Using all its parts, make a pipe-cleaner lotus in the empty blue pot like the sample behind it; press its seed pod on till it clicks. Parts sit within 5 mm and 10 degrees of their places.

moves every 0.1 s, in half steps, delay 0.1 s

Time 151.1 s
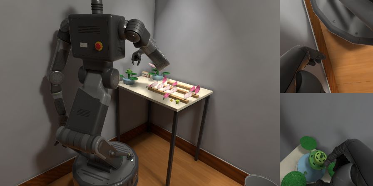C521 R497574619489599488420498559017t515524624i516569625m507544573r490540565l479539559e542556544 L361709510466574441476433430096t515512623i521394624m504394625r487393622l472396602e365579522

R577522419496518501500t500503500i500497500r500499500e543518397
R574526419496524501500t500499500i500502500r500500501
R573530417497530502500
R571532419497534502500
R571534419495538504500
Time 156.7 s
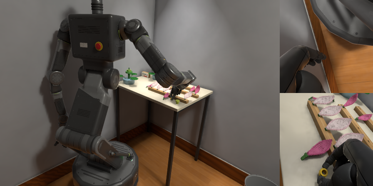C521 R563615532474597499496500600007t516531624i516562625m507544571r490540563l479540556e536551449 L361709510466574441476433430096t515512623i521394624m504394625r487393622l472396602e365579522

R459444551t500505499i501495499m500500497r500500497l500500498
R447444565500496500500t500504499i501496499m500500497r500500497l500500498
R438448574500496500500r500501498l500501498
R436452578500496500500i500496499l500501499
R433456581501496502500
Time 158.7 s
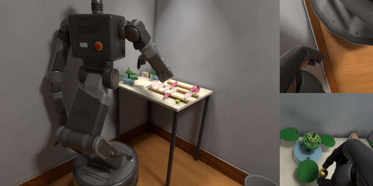C521 R500579607474596495480500598008t515531624i516563625m507544564r490543557l478541551e543568518 L361709510466574441476433430096t515512623i521394624m504394625r487393622l472396602e365579522

R433482581502496499500t501507498i501493498m500500501
R435484579503496500500t501508498i501492498m500501500r500500499
R443490568t501509498i502491497m500501498l500501499
R454498555500498500500t500510498i501490497r500501498
R469510538500498500500t500510497i501489497
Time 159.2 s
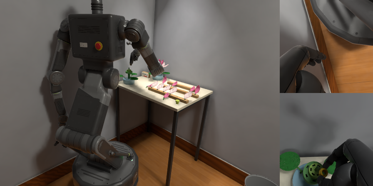C521 R484575626475597495477499597007t516531624i516562625m506545564r490542557l479541552e532565541 L361709510466574441475433430096t515512623i521394624m504394625r487393622l472396602e365579522

R485520524i501490497l500500499
R497522510
hold
R503504500
hold
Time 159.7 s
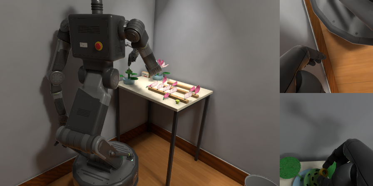C521 R480578630475597495476499597007t516531624i515562625m507545563r490543556l478542551e528565545 L361709510466574441476433430096t515512623i521394624m504394625r487393622l472396602e365579522

hold
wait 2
R503502500
R504502499
hold
hold
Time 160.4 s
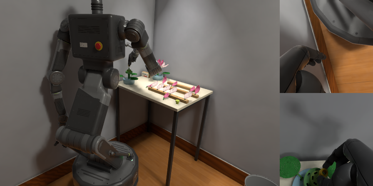C521 R481579629475597495476499597007t516531624i515562625m507545563r490543556l478542551e528565544 L361709510466574441475433430096t515512623i521394624m504394625r487393622l472396602e365579522

hold
R500508500503500500500
R500518497506500501500
R500520497504500502500
R502514499
R501514502
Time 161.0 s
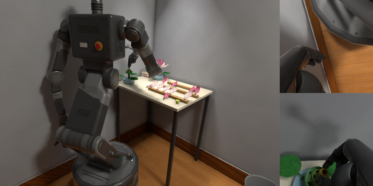C521 R480582629474597497476496597007t516531624i515562625m507545563r490543556l478542551e528567542 L361709510466574441475433430096t515512623i521394624m504394625r487393622l472396602e365579522

R501518502
R501522502
R503522500
R501516502t500506499i501493498
Rt500503500i501496499m500500501l500500501
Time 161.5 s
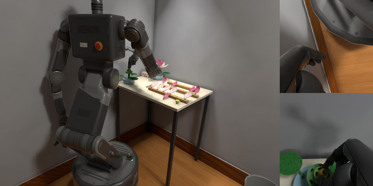C521 R480586629474597497476496597007t515532624i515562625m507545563r490543556l478542551e528568540 L361709510466574441475433430096t515512623i521394624m504394625r487393622l472396602e365579522

Rm500500502r500499502
Rt501505499i501494499l500499502
Rt501506498i501493498
Rt500503499i500496499r500500499l501500500
Rt499500500i500500499m500500499l500501499
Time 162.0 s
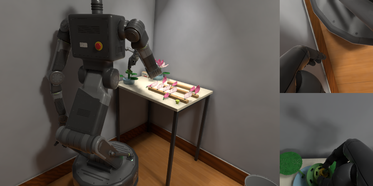C521 R480587629474597497476496597007t515531624i516563625m507545565r490542558l478541553e528569540 L361709510466574441475433430096t515512623i521394624m504394625r487393622l472396602e365579522

Rt500499500i500501500r500501499
Rt500498500i500502500
Rt500497500i500502500
Rt500496500i500503500
Rt500495501
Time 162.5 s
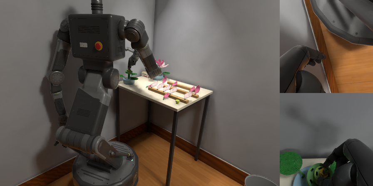C521 R480587629474597497476496597010t515530624i515565625m507545564r490543557l478542552e528569540 L361709510466574441475433430096t515512623i521394624m504394625r487393622l472396602e365579522

hold
R503494500m500499503r500499502l500500501
R503482500m500500506r500498504l501497503
R502472503t500501500r500499503l500499503
R502472503m500500503r500497504l501497504
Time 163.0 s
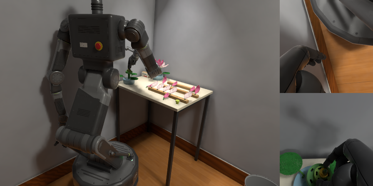C521 R480585629474597497476496597016t515525625i516568625m507544568r491541560l478540554e528568540 L361709510466574441475433430096t515512623i521394624m504394625r487393622l472396602e365579522

R501480502m500500502r500498504
R501490502m499500502l501499503
R501496502
Rm500500502r500500502
Rm500500502r500501501l500500502
R506498501t500498500i499502500
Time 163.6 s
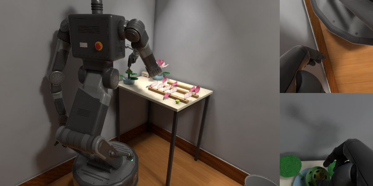C521 R480581629474597497476496597015t515526625i516568625m506544572r491539565l479539558e528567542 L361709510466574441475433430096t515512623i521394624m504394625r487393622l472396602e365579522

R517494492t500492500i499508500m500500502r499501501
R531488482500498497500t500488500i499511500
R548486467501492494500
R562484456501488492500i500505500
R573486450503482490500
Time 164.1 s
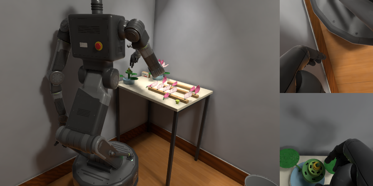C521 R487579624477597497473496596031t515515625i515578625m506544574r490540566l479539560e533567539 L361709510466574441475433430096t515512623i521394624m504394625r487393622l472396602e365579522

R581490444503478488500
R581496441502476486500e555484443
R581502441504476485500
R581508441504474485500
R583514440505474484500
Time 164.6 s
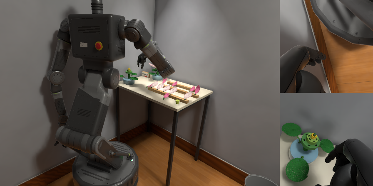C521 R507578609489599498455497589032t515514625i515579626m506544574r490540566l479539560e547563525 L361709510466574441476433430096t515512623i521394624m504394625r487393622l472396602e366579522

R581520441506474485500
R578528444508476487500
R573540447506478488500
R567550452506480488500
R552560463506482491500
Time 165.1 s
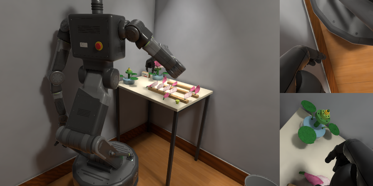C521 R527585594502600503437499578032t515514625i515579626m506544574r490540566l479539560e558556505 L361709510466574441476433430096t515512623i521394624m504394625r487393622l472396602e366579522

R536564475504486492500
R519558488502492496500
R509544498
R502524503
R500508503
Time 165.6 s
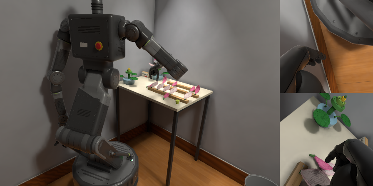C521 R534598590505600506431499572032t515514625i515579626m506544574r490540566l479539560e558556496 L361709510466574441476433430096t515512623i521394624m504394625r487393622l472396602e366579522

hold
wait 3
R497500502
hold
hold
R500498503
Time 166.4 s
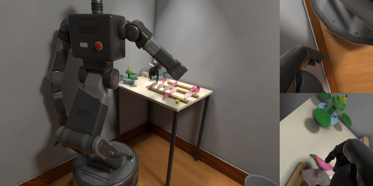C521 R534599590505600506431500572032t515514625i515579626m506544574r490540566l479539560e558556496 L361709510466574441476433430096t515512623i521394624m504394625r487393622l472396602e366579522

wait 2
Re489516498
Re473532500
Re460544503
Re455546507
Re456542508
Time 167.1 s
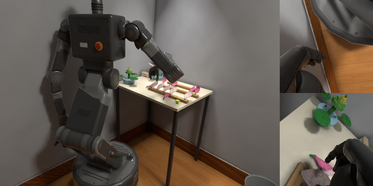C521 R534599590505600506431499572032t515514625i515579626m506544574r490540566l479539560e553561496 L361709510466574441476433430096t515512623i521394624m504394625r487393622l472396602e365579522

hold
hold
hold
R502512503
R505526506
R505540506499502498500
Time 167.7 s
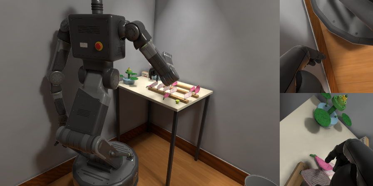C521 R534599590506600506431500572032t515514625i515579626m506544574r490540566l479539560e548567497 L361709510466574441476433430096t515512623i521394624m504394625r487393622l472396602e365579522

R505544506
R504540505
R502532503
R501518502502500499500
hold
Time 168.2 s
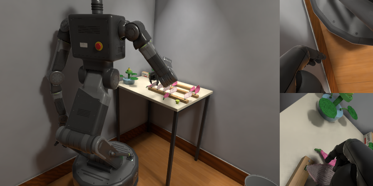C521 R535609591506600505431500573032t515514625i515579626m506544574r490540566l479539560e545569497 L361709510466574441476433430096t515512623i521394624m504394625r487393622l472396602e365579522

hold
hold
R500498503
Rt500505500i500497500
Rt500507500i500495500
Ri500495500
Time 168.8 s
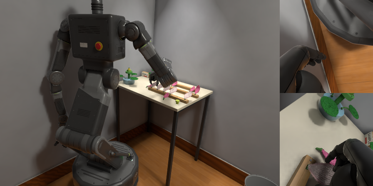C521 R535610591507600506431500573030t515516625i515578626m506544574r490540566l479539560e545569497 L361709510466574441476433430096t515512623i521394624m504394625r487393622l472396602e365579522

Rt500506500i500494500
Rt500503499i500497499
Rt500508498i501492498m500500498r500500499l500501499
Rt501512497i502488497m500500497r500500497l501500497
Rt501514497i502486498
Rt501514497m500500497r500500497l501501497
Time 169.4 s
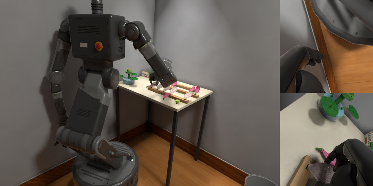C521 R535610591507600506431500573024t515520624i515574625m506544572r490540565l479539559e545569497 L361709510466574441476433430096t515512623i521394624m504394625r487393622l472396602e365579522

R500494503i501486498m500500497r500500497l501501497
R500488503m500500497
R501478502m500500497r500500497l500500498
R500468503
R490452513500506500500m500500497r500501497l500500498e501500512
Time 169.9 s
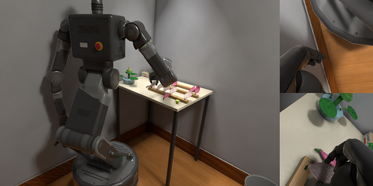C521 R535608591507600506431500573023t515521624i515574625m506544568r490540560l479540555e546568497 L361709510466574441476433430096t515512623i521394624m504394625r487393622l472396602e365579522

R475440524500514500500e495506524
R456434541502524499500m500500497r500501498l500501498e486512541
R444436555500530497500e478514557
R434442565500534497500e464518572
R431448567500536497500m500501498r500501499l500501499e456520581
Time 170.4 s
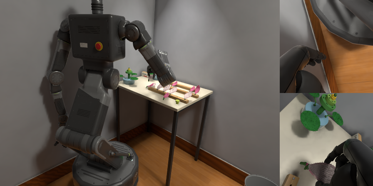C521 R528594598508599506443500582023t515521624i515574625m506544564r490541557l478541552e544570505 L361709510466574441476433430096t515512623i521394624m504394625r487393622l472396602e365579522

R429454569502536496500
R431458567502536496500
R427460570502538496500r500501499
R427466570500536497500
R427470570500532497500e458480587
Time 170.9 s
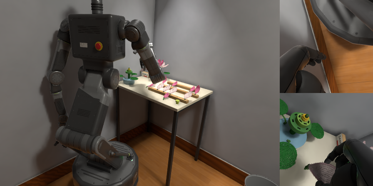C521 R511582614513599503471501596023t515521624i515574625m506545562r490542556l478542551e531573527 L361709510466574441476433430096t515512623i521394624m504394625r487393622l472396602e365579522

R434478565500528497500e487464580
R450492553500520497500e501462562
R462504539502514499500e501472542
R480516523e512482519
R493524510501504502500e521488504
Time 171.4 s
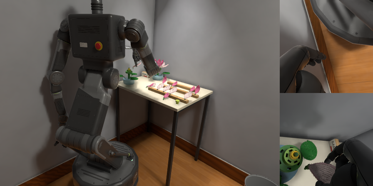C521 R495578629515599500493501600023t515521624i515574625m506545562r490542556l478542551e526566545 L361709510466574441475433430096t515512623i521394624m504394625r487393622l472396602e365579522

R502520503e518494497
hold
R501502502
hold
hold
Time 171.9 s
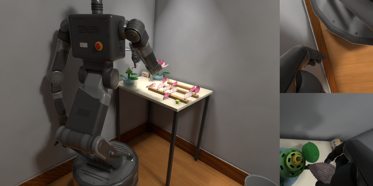C521 R494582630515599500495500600023t515521624i515574625m506545562r490542556l478542551e528564546 L361709510466574441475433430096t515512623i521394624m504394625r487393622l472396602e365579522

hold
hold
R503500500
hold
hold
R504500502
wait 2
R500504497504502499500
R499508496507504500500
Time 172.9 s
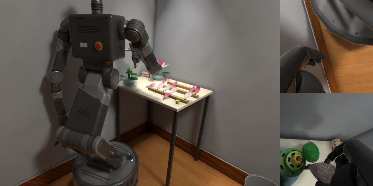C521 R494582630515599501495500600023t515521624i515574625m506545562r490542556l478542551e529565545 L361709510466574441475433430096t515512623i521394624m504394625r487393622l472396602e365579522

R498512497
R500510500
R502508503
hold
R503502500
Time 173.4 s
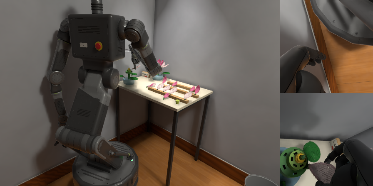C521 R494584630515599503496497600023t515521624i515574625m506545562r490542556l478542551e528566543 L361709510466574441475433430096t515512623i521394624m504394625r487393622l472396602e365579522

R502502499
R502504499
R501504502
hold
hold
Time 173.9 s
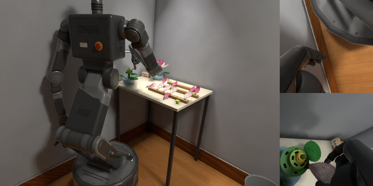C521 R494585629515599503496497600023t515521624i515574625m506545562r490542556l478542551e528567543 L361709510466574441475433430096t515512623i521394624m504394625r487393622l472396602e365579522

hold
R501500502
hold
hold
R501504502
R501510502501500502500
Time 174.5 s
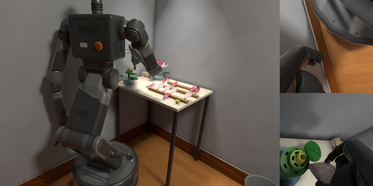C521 R494585629515599503496497600023t515521624i515574625m506545562r490542556l478542551e528567543 L361709510466574441475433430096t515512623i521394624m504394625r487393622l472396602e365579522

R502512503501500504500
R504510502
hold
hold
hold
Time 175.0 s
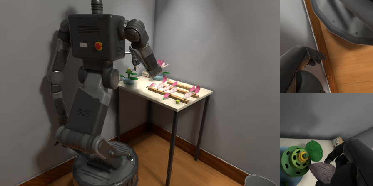C521 R494587629513599504496497600023t515521624i515574625m506545562r490542556l478542551e528567541 L361709510466574441475433430096t515512623i521394624m504394625r487393622l472396602e365579522

Rt501510499i501489498
Rt500503500i500496500
Rt500499500i500501500
Rt500499500i500502500
Rt500499500i500502500
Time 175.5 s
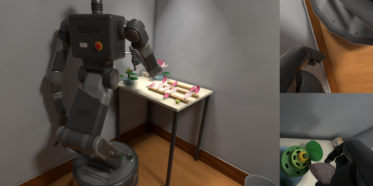C521 R494587630513599504496497600026t515520624i515575626m506545562r490542556l478542551e528567541 L361709510466574441475433430096t515512623i521394624m504394625r487393622l472396602e365579522

Rt500498500i500502500
Rt500496500i500504500
Ri500503500m500500501
Rt500497500m500499505r500498503l500499501
Rt500498500m500499506r500498506l501498505
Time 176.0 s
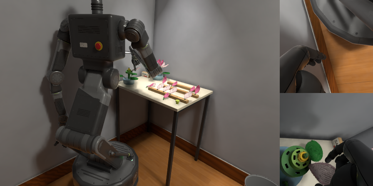C521 R494587630513599504496497600031t515516624i515580626m506545563r490542556l478542551e528567541 L361709510466574441475433430096t515512623i521394624m504394625r487393622l472396602e365579522

R501498502m500500506r500499505l500499504
R500482500m500500506r500500503l501499506
R499462498m500500505r500501504
R508442497m500499505l501499504
R520430493l500500502
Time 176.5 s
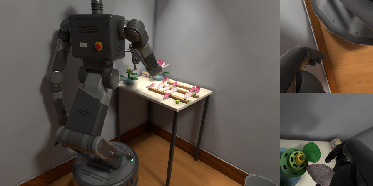C521 R494582629513599504496496600032t515514624i515580626m506544572r490541563l479540558e528567542 L361709510466574441475433430096t515512623i521394624m504394625r487393622l472396602e365579522

R538422481499496498500r500500502l500500501
R554422469498490497500
R566430455499482496500r500499501
R572444446500478493500
R579458435498474491500
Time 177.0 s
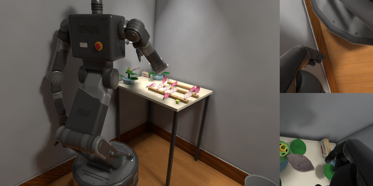C521 R505564622515599505488496599032t515514624i515580626m506543574r490541566l479539559e537561543 L361709510466574441475433430096t515512623i521394624m504394625r487393622l472396602e365579522

R581472431498472491500
R581486429500470493500
R580498427500470490500
R578510424500468490500
R577518422503468490500
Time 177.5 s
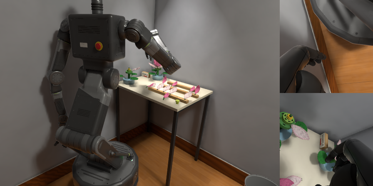C521 R525559603522597511463498593032t515514624i515580626m506543574r490540566l479539559e555556523 L361709510466574441476433430096t515512623i521394624m504394625r487393622l472396602e365579522

R575528423503468490500
R571536424503470490500
R566544425502472493500
R560552427502474493500e508442371
R554562432502476493500e495454386
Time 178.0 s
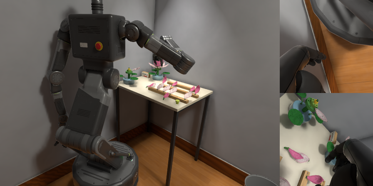C521 R543567584525595520440499580032t515514624i515580626m506543574r490540566l479539559e565545489 L361709510466574441476433430096t515512623i521394624m504394625r487393622l472396602e365579522

R548572434502480493500e479474403
R538580441502488496500e467498420
R529586446499494498500e459516436
R519588456
R509582466
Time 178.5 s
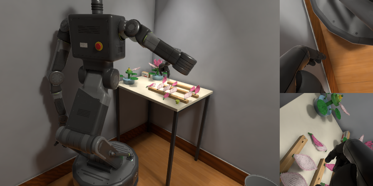C521 R553587568525593525431500572032t515514624i515580626m506543574r490540566l479539559e559540466 L361709510466574441476433430096t515512623i521394624m504394625r487393622l472396602e365579522

R503566480
R500548493
R500524500
hold
hold
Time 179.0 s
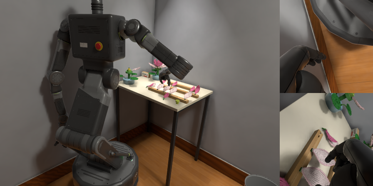C521 R554600564525594524430500572032t515514624i515580626m506543574r490540566l479539559e554545462 L361709510466574441476433430096t515512623i521394624m504394625r487393622l472396602e365579522

hold
hold
R498500504
R496498505
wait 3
R502512506
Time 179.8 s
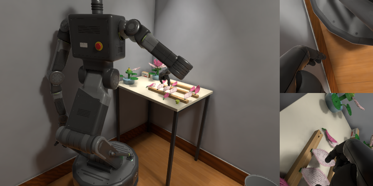C521 R554599564526594524430500572032t515514624i515580626m506543574r490540566l479539559e554545462 L361709510466574441476433430096t515512623i521394624m504394625r487393622l472396602e365579522

R506524511
R508538514
R511540514
R510538513
R508528511502502499500
